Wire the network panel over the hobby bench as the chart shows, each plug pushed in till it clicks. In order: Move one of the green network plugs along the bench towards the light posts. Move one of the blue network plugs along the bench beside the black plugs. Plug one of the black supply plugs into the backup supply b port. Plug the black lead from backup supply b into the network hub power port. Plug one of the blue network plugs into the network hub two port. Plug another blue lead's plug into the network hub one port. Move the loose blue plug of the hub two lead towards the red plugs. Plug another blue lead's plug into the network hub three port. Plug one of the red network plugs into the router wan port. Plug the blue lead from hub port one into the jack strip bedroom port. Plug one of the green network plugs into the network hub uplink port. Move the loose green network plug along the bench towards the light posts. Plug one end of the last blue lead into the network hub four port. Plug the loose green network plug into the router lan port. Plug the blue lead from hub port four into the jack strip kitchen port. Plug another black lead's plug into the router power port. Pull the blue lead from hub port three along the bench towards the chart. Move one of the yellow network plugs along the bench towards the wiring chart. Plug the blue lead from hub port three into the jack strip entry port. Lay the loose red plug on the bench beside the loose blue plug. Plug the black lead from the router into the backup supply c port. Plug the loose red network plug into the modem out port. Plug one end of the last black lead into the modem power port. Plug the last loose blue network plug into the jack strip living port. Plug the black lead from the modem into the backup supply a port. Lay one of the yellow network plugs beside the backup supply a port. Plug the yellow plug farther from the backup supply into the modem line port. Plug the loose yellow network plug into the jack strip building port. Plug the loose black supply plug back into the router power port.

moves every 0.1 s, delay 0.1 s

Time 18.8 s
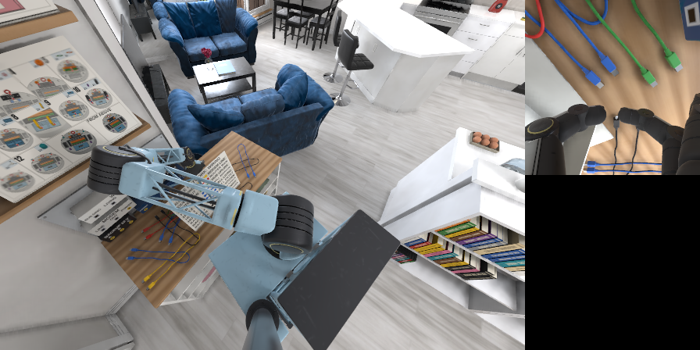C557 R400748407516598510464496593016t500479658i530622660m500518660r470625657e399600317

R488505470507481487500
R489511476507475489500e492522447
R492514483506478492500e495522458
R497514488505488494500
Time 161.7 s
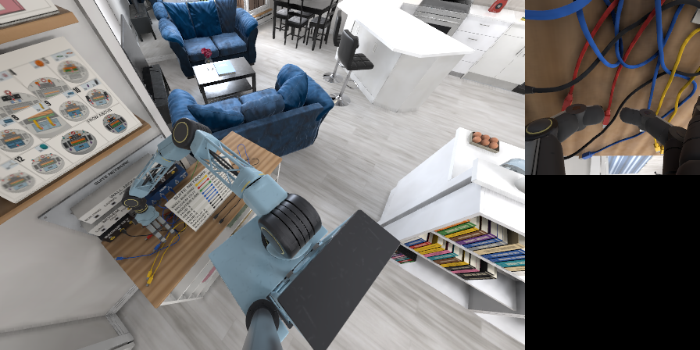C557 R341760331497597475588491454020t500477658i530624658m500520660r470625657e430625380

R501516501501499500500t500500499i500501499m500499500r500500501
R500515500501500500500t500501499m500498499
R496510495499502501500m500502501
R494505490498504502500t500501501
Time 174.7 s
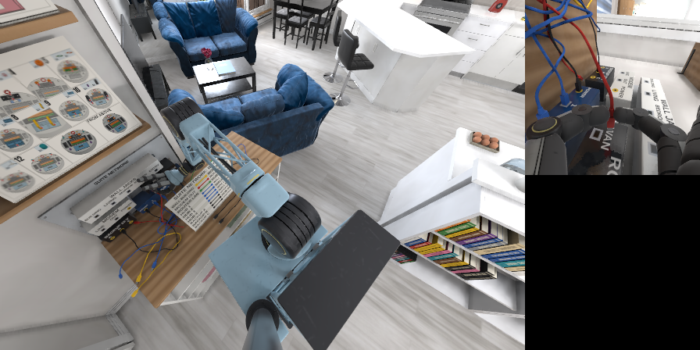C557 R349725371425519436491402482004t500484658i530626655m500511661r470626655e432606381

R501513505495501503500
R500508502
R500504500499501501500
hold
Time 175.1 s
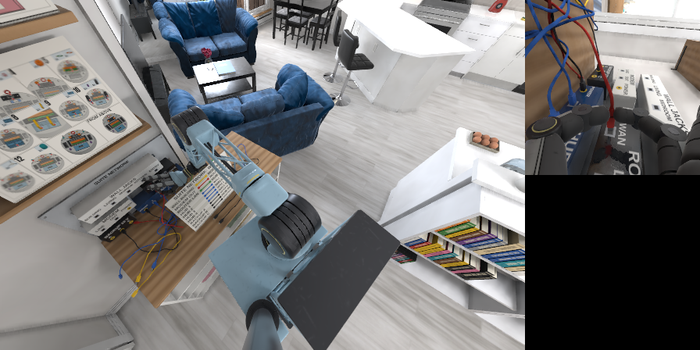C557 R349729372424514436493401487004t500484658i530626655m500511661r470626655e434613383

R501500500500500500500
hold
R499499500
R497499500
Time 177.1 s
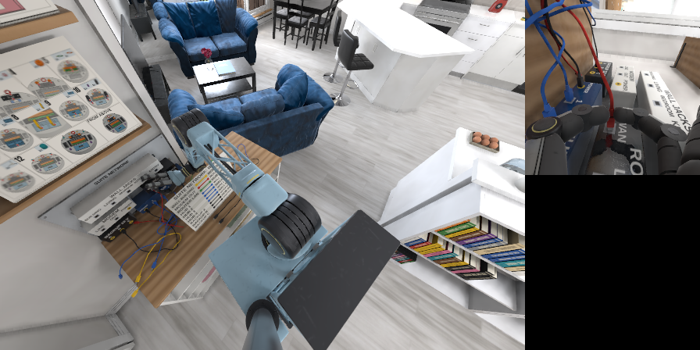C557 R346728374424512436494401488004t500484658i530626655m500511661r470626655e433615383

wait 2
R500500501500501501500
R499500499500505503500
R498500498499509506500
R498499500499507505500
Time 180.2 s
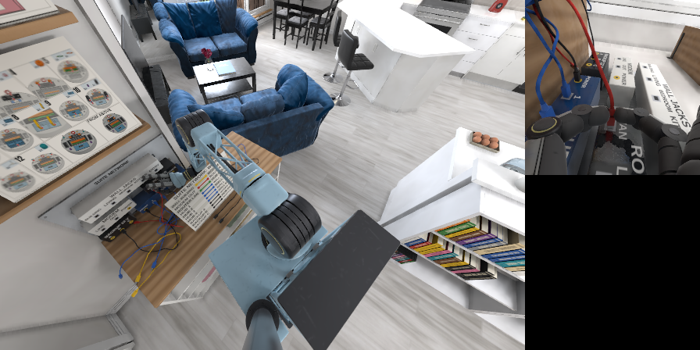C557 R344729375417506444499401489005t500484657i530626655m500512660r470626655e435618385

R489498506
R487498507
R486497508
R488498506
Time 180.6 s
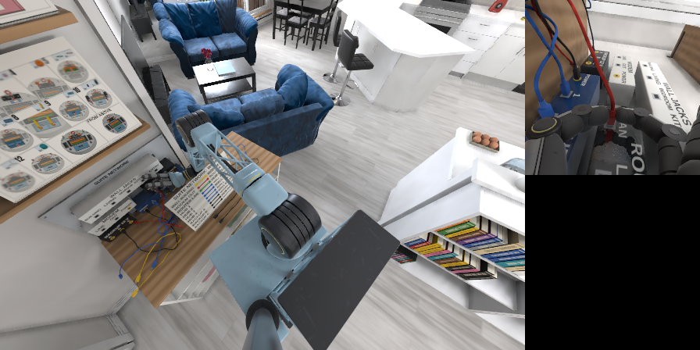C557 R342729376417506444500401489005t500484657i530626655m500512660r470627654e435618385

Rr500499501
Rr500498502
R494498502500499499500r500496504
R494498501r500495505
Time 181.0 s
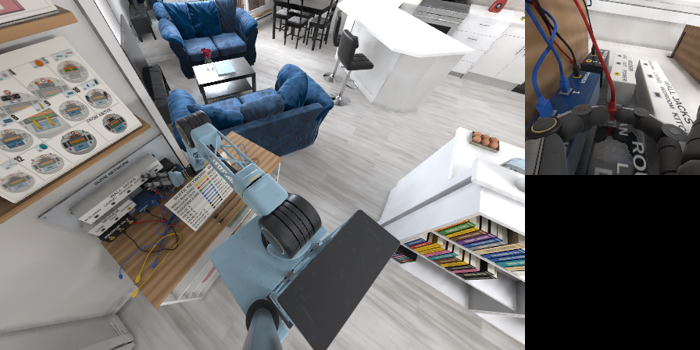C557 R342729376418506444500401488005t500484657i530626655m500512660r470627655e434619385

hold
R492498502
R491498503
R490498504
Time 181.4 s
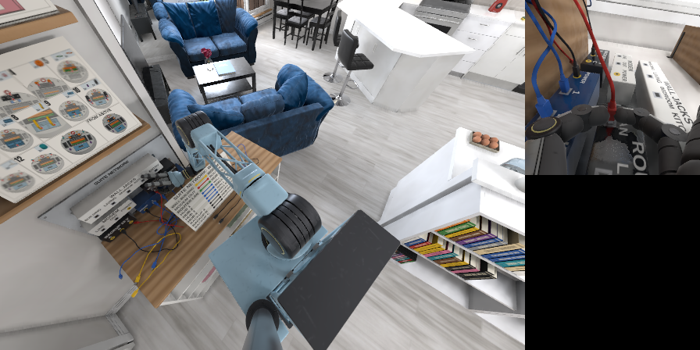C557 R342729376418506444501401489005t500484657i530626655m500512660r470626656e434619385

R488498505
R487498506
R486498507r500500499
R485498507r500504496
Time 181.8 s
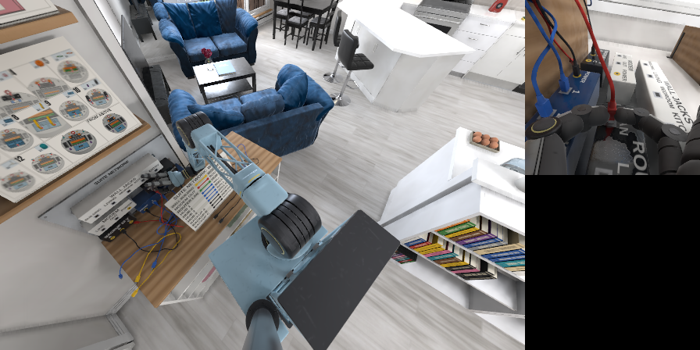C557 R341729377418506444501401488005t500484657i530626655m500512660r470626655e434620385

R485498507r500503497
R486497506r500501499
Rr500501499
Rr500501498
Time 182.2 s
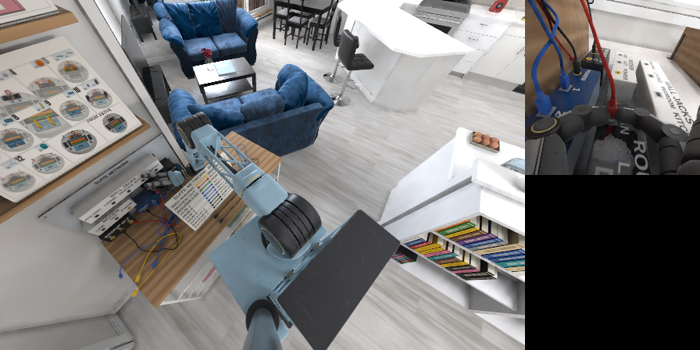C557 R340729377417505444503401486005t500484656i530626655m500513660r470628654e434621385

Rr500500499
R488497505
R494498502498499500500
R501499499498499503500
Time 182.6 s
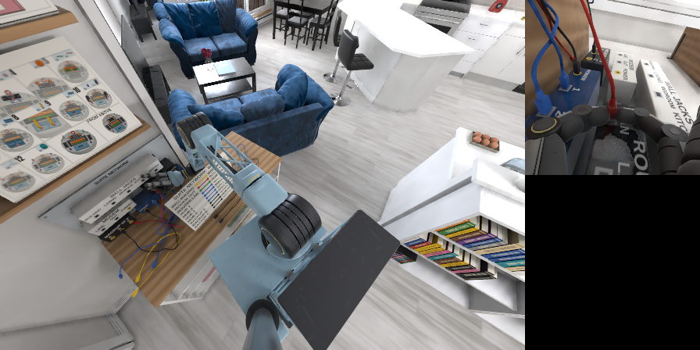C557 R341729377417504444504401486005t500484657i530626655m500512660r470626655e434621385

R502499498496498503500r500496504
R501500499494498503500
R500500500495499503500r500499502
R500500499497499502500r500502499
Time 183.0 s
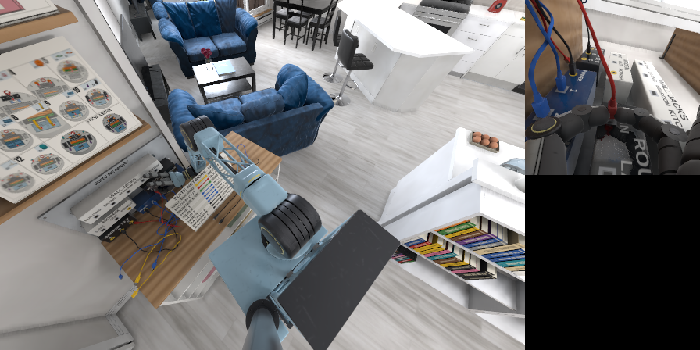C557 R342729376418496443510401492005t500484657i530626655m500512660r470624658e436626386

R499500500498499502500r500503498
R498500500
R497500501500500501500
R496500501501500501500
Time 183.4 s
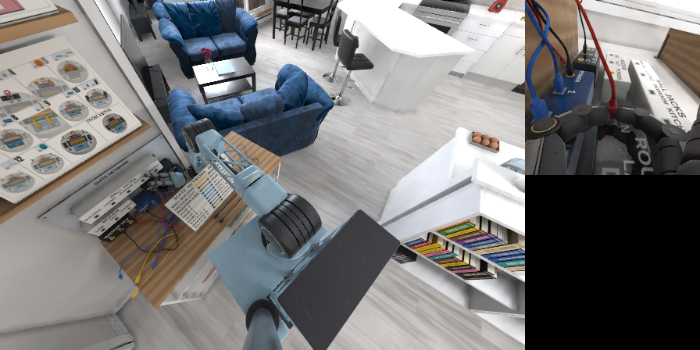C557 R341729377419494442512401494005t500484657i530626655m500512660r470625657e436629386

R497500501501500501500
hold
R498499501
hold
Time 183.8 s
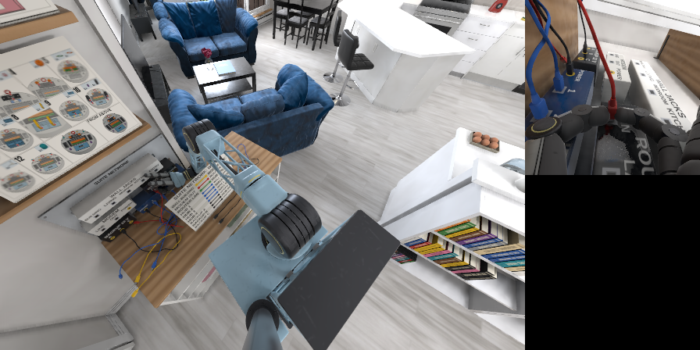C557 R341729377419494442513401493005t500484657i530626655m500512660r470625657e436629386

hold
R497500501500500501500
R496500501
R495500502500500501500
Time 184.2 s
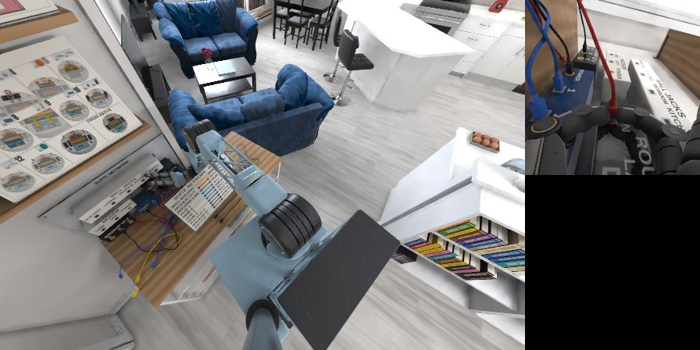C557 R341729377419493442514401493005t500484657i530626655m500513660r470625657e436630386

R495500502500500501500
Rr500505495
R496499502
Rr500505495
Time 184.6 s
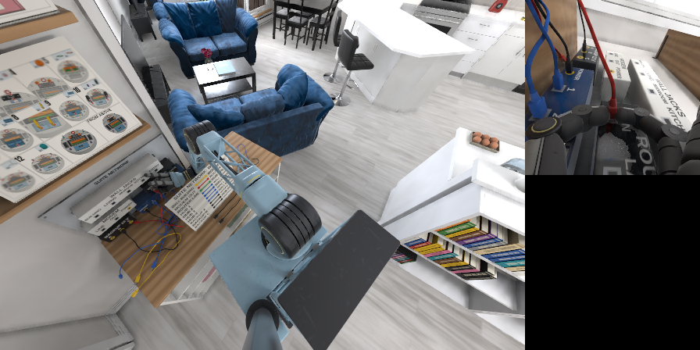C557 R340729378419492442514401493005t500484657i530626655m500513660r470627655e436631386

Rr500504496
Rr500500499
R496500502r500498502
R495500503501500501500
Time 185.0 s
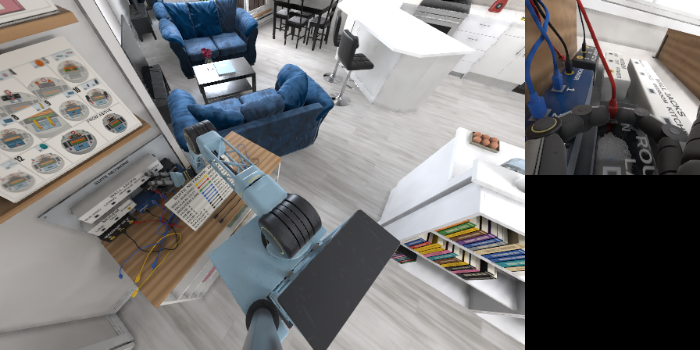C557 R340729378419492442514401494005t500484657i530626655m500513660r470628653e436631386

R494500504501500502500
R493499504
R492499505501500502500
R491499505
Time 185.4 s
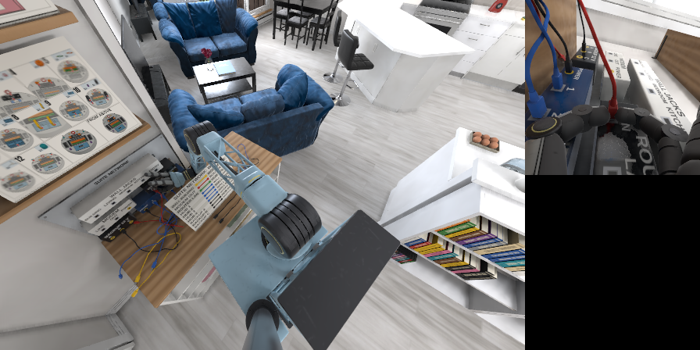C557 R340729378419491442516401493005t500484656i530626655m500513660r470628654e436632387

R491499505
hold
hold
R496499502
R500498500501499501500
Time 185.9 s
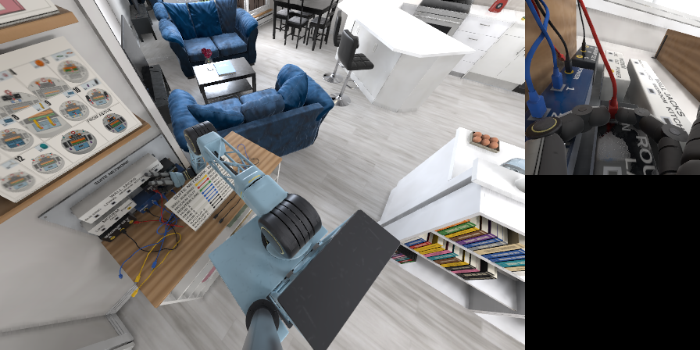C557 R340729378419491442516401493005t500484657i530626655m500513661r470628654e436632387

R500498499
hold
hold
Rt500514492m500477485r500499501
R499499499t500505497m500490495
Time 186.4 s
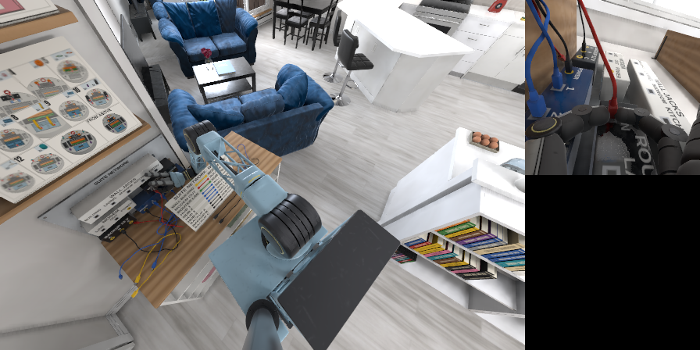C557 R341729377419491442516402493005t500484657i530626655m500513661r470627654e437631386

Rt500499500m500499500r500500499
Rm500501500r500501499
Rt500499500r500501499
R500500499t500499500
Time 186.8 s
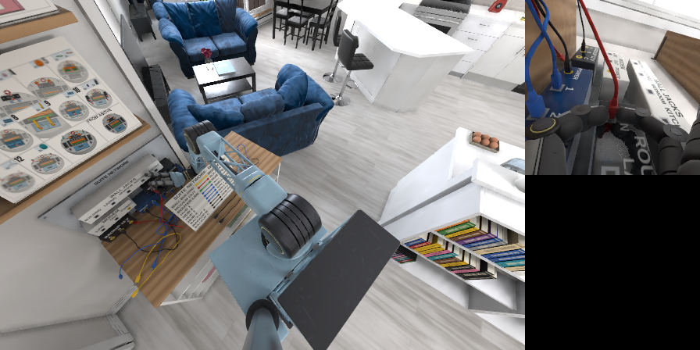C557 R341729377419491442516402493009t500483657i530626655m500515661r470628654e437631386

Rt500497500m500502499
R500500500t500493500m500507499r500499501
Rt500491501i500499501m500508499r500498502
Rt500491501m500505499
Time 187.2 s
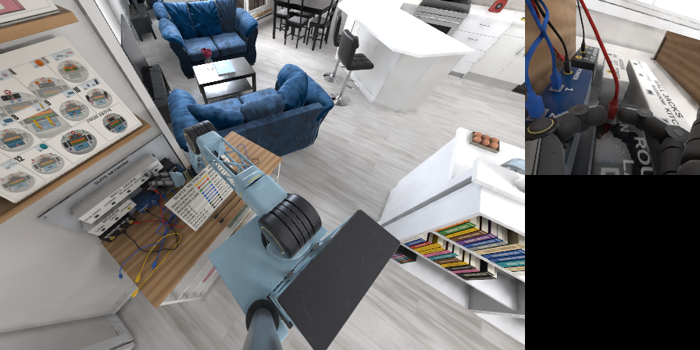C557 R341729377419491441516402493019t500478657i530626655m500520660r470627655e437631386

Rr500498502
Rt500495501i500499501
Rt500497501m500499500
hold
R500500500t500499501
R502500498499499499500
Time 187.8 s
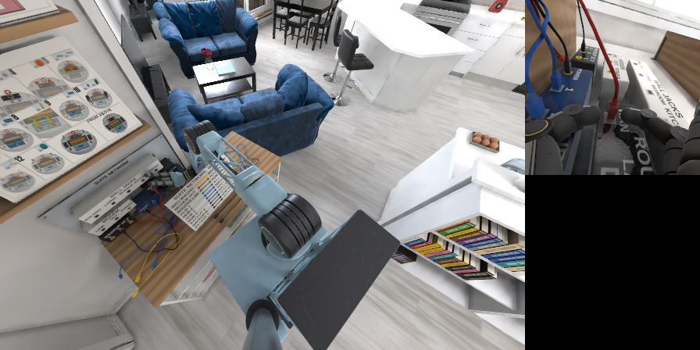C557 R341729377419491442516402493025t500472657i530625657m500521660r470625656e437631386

R503500496498498497500t500501501
R505500495498497496500t500503500
R506499494498496495500t500504500
R505499495498496496500t500504500
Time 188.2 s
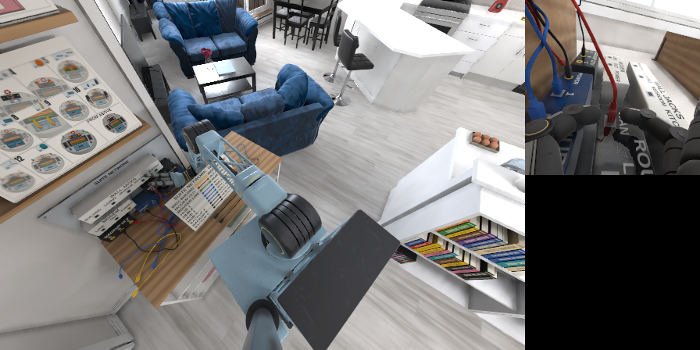C557 R342729375421493439512401496024t500473658i530625657m500521660r470625657e436629386

R504500495498497497500
R503500497499498498500
hold
hold
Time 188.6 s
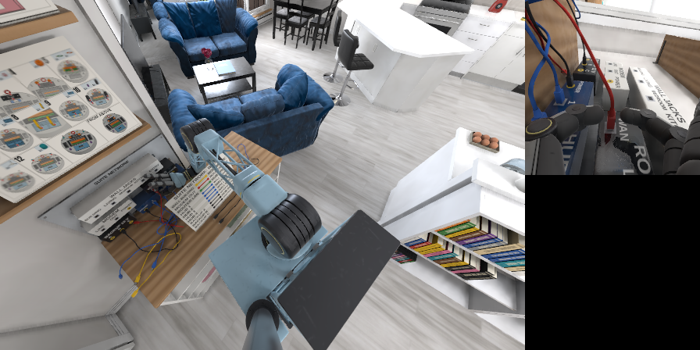C557 R344729374423495436508400498021t500476658i530625657m500521660r470625657e435628385

hold
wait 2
R500500499
hold
hold
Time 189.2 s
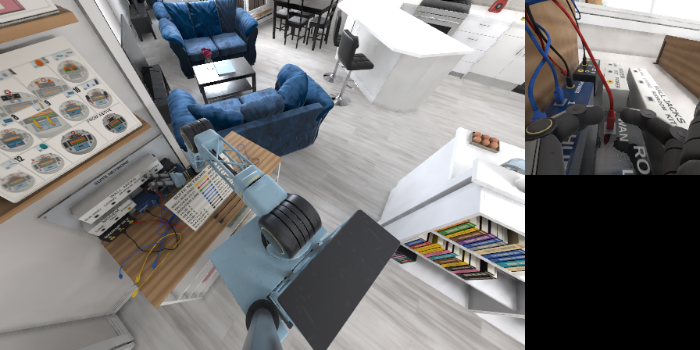C557 R344729373423495436508400498021t500477658i530625657m500521660r470625657e435628385

hold
Rt500502500m500497501
Rt500504500m500496501
R500500499m500495500
Rt500504500m500494500
Rt500504500m500494500
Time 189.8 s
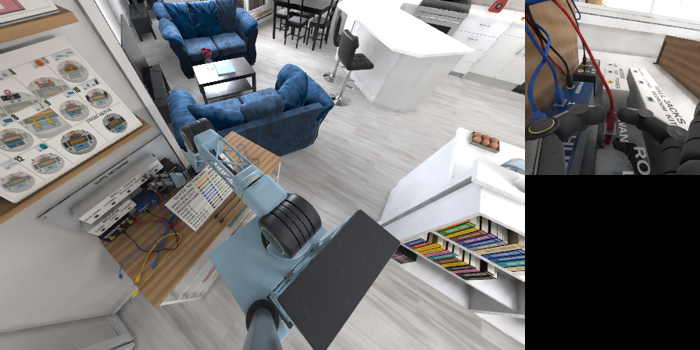C557 R344729373423495436508400498012t500480658i530625657m500516660r470625657e435628385

Rt500504500m500495500
Rt500501499m500494499
Rt500504497i500498501m500492496r500497502
Rt500509494i500495504m500485490r500494506
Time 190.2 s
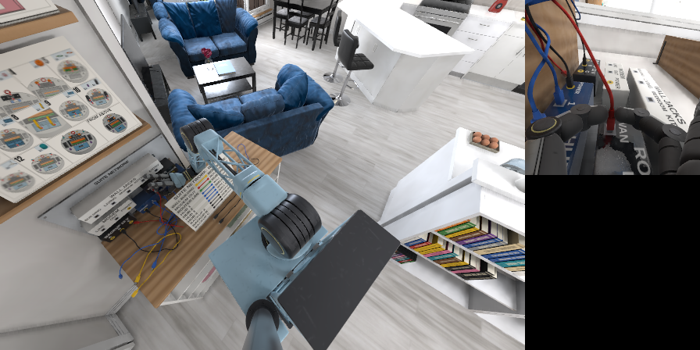C557 R344729373423495436508400498007t500482658i530624658m500512661r470624657e435628385

Rt500514491i500493506m500478484r500493506
R500500501t500514491i500492506r500492506
Rt500515491i500492506m500476484r500492506
Rt500516490i500492506m500475483r500492506
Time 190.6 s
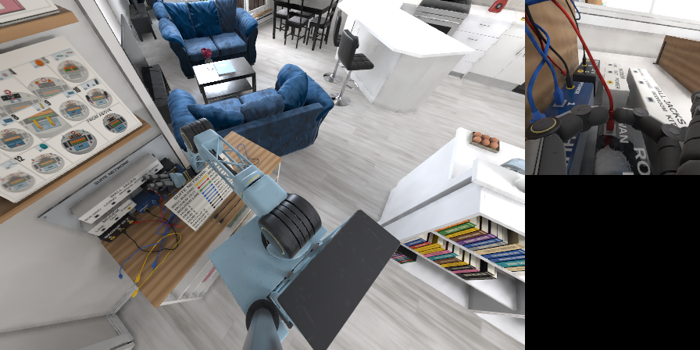C557 R344729373423495436508400498005t500483657i530615665m500511660r470615665e435628385

Ri500492505r500492505
Ri500492505r500492505
Ri500492505r500492505
Ri500492505m500474482r500492505
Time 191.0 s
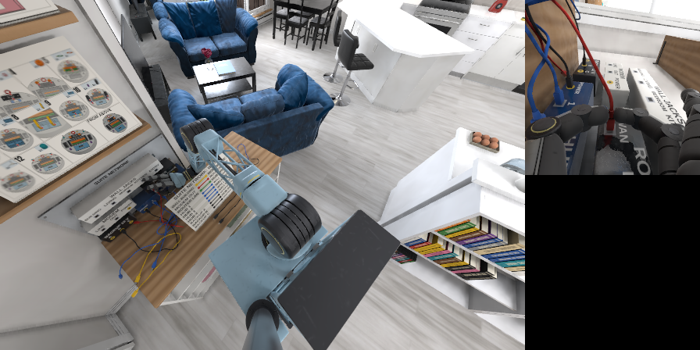C557 R344729373423495436508400498005t500483658i530606671m500511660r470606671e435628385

Ri500492505r500492504
hold
hold
Ri500499500r500496501
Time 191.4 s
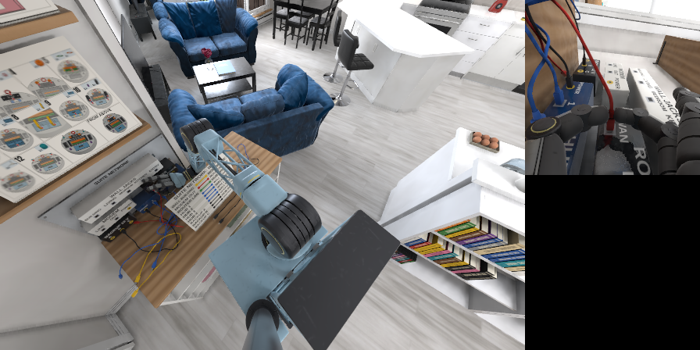C557 R344729373423495436508400498005t500483658i530598675m500511660r470595676e435628385

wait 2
Ri500514492r500512494
Ri500516491r500516491
Ri500515490r500516491
Ri500514490r500515490
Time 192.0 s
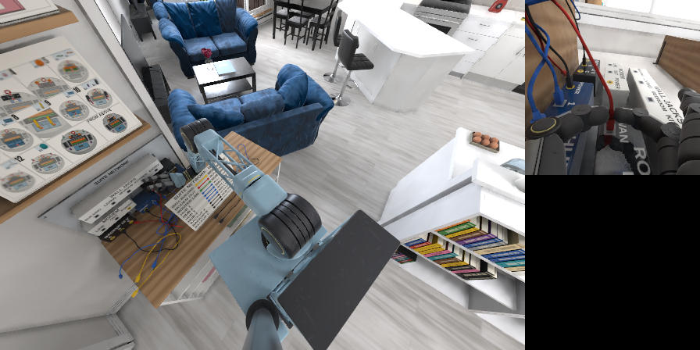C557 R344729373423495436508400498005t500483658i530611668m500511660r470606670e435628385

Ri500512491r500512492
Ri500511491r500510493
Rr500507494
Rr500507494
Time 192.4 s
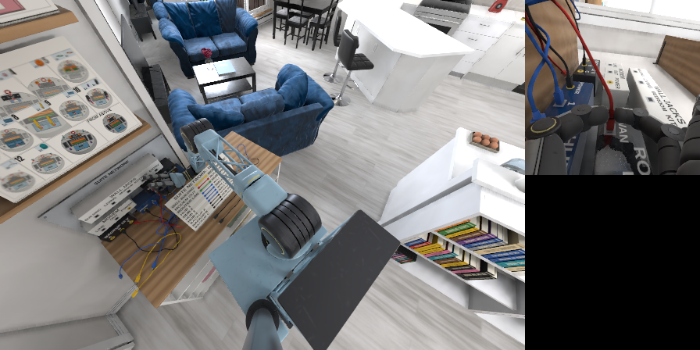C557 R344729373423495436508400498005t500483658i530624658m500511660r470620661e435628385

hold
hold
R499499502
hold
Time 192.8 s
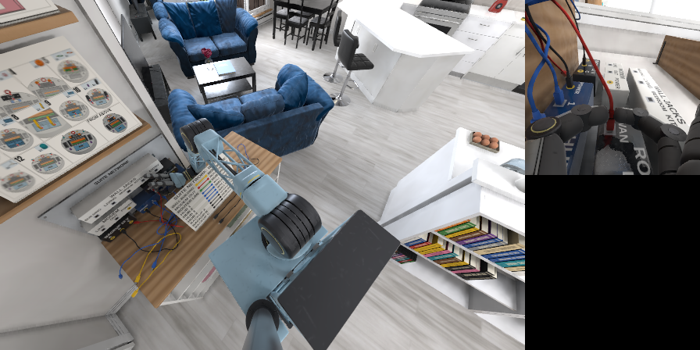C557 R344729373423495436508400498005t500483658i530626656m500511660r470626655e435628385

R497499504
R496499505
R495499505
R494499505
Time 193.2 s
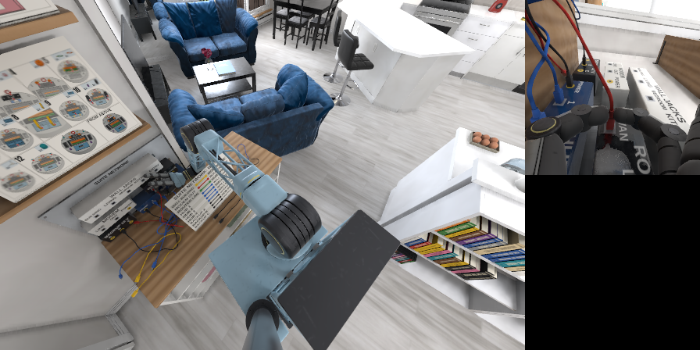C557 R343729374423495436507400498005t500483658i530626656m500511660r470626655e435628385

R492499505
R492499506
R493499505500500500500
hold
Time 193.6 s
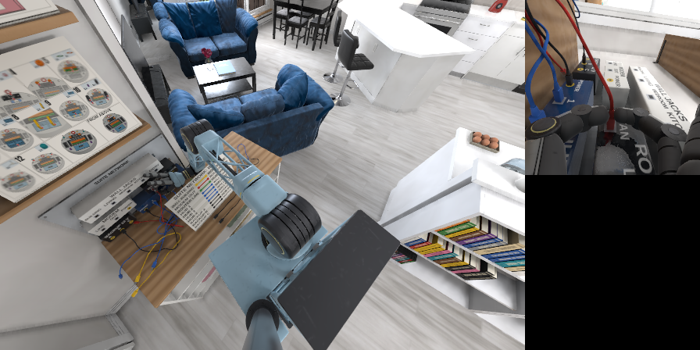C557 R342729375423495436507400499005t500483657i530626656m500511660r470626655e435629385

hold
R497499502t500508495m500486492
R500500500t500499500m500499500
R502500502m500501500
R505500506t500499500
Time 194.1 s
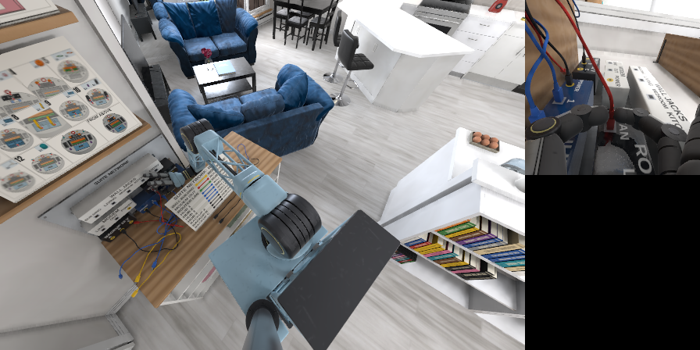C557 R343729374423495437507400498006t500482658i530626656m500512660r470626655e435628385

R511499512503500498500t500499499m500500499
R516498517506500496500m500500499
R519496518511500492500t500496500m500505500
R520496517515500489500t500497501i500499501m500506500r500499501
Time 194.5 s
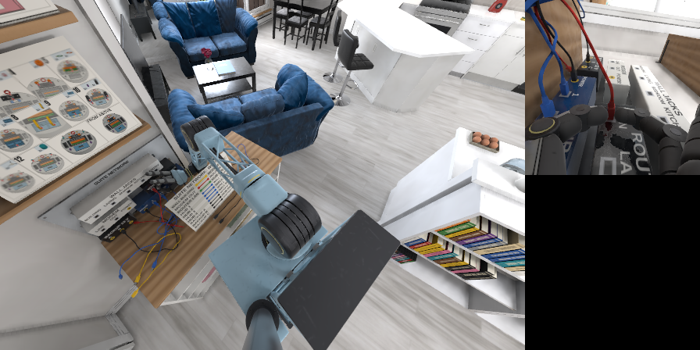C557 R348729380423502437503400492008t500481657i530626656m500513660r470626655e436620386

R519495516519500488500t500499501
R518495514521501487500
R516495512522501486500i500499501r500499501
R515496512522502486500
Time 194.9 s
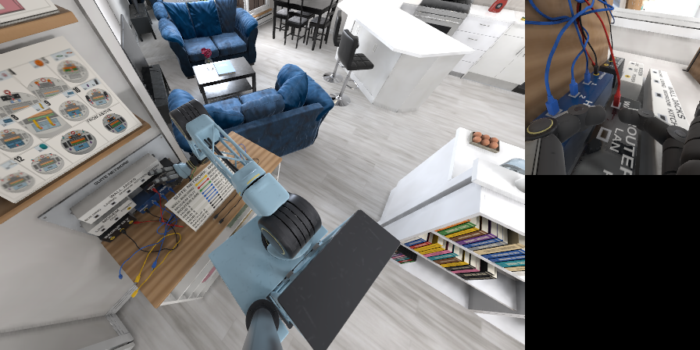C557 R356727387425534443485408465016t500479658i530626656m500518660r470626656e434598380

R514496511521503485500
R513497510521503485500
R513498509521504485500
R513499508520505484500
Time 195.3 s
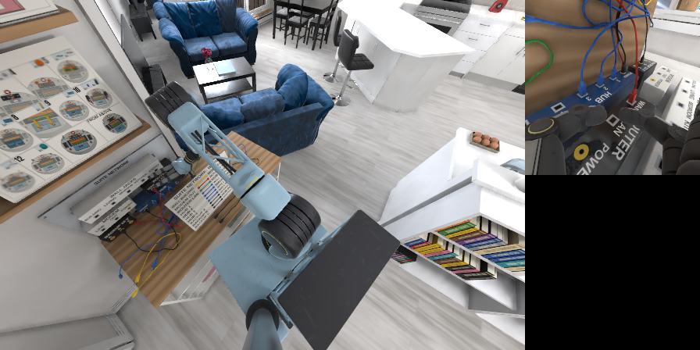C557 R362727391432560459468425443016t500480658i530625657m500519660r470625656e430583370

R513499508520506484500
R512499508519506484500
R511501507517507484500
R510502507515507485500
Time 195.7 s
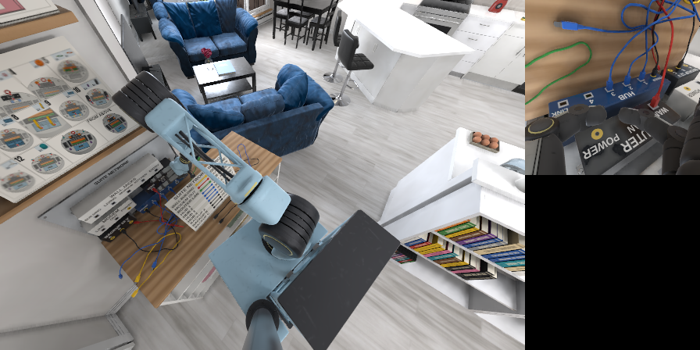C557 R369727397448584488447456427016t500480658i530625657m500519660r470625657e423567350

R509502505512507487500
R506501504509506490500
R504501502506504493500
R502501501504502495500
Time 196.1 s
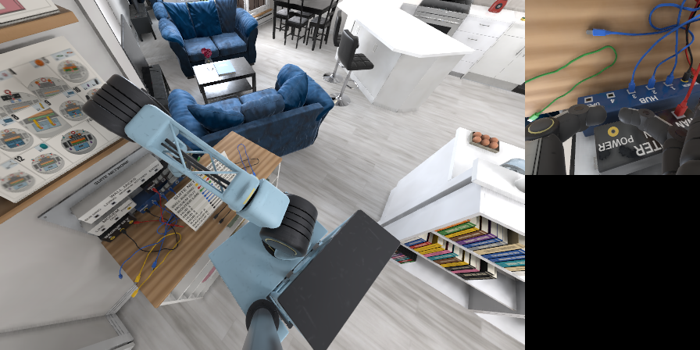C557 R373728399462592506435478428016t500480658i530625657m500519660r470625657e419564339

hold
hold
hold
R502503500502501499500
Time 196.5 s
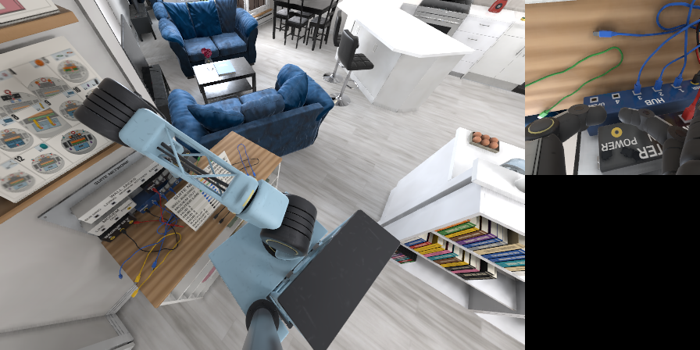C557 R373728400465593509433482428016t500480658i530625657m500519660r470625657e418564337

R504507501504503498500
R507511502508505496500
R511515503511508493500
R516520501513513489500
